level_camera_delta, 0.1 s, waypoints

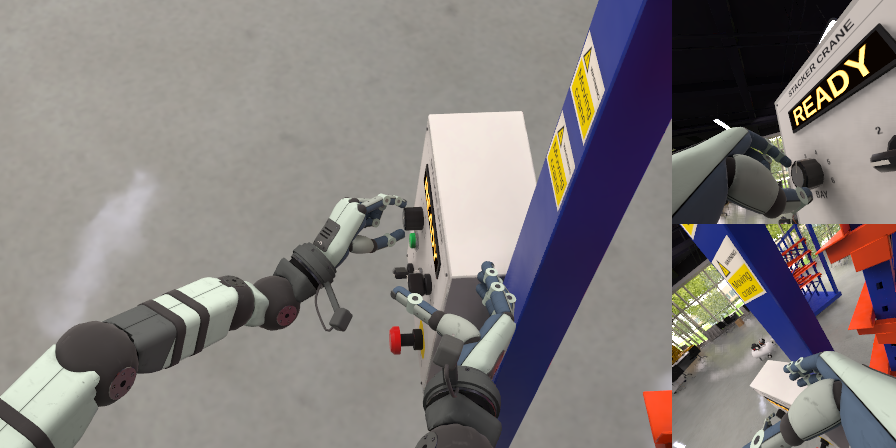R 119 834 448, -44 20 87, 88 27 39, 81, tips 13 -10 103, 18 89 104, 3 90 105, -11 90 102. L 102 1131 707, 87 33 37, -4 79 -61, 19, tips 14 -18 105, 13 -60 105, 5 -38 53, -8 -36 47. Camera 2193, 2 85 53, 100 -2 0

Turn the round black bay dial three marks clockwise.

R500500500500500500500 L484500495485504494506t500506499i500493500m500500502r500500502
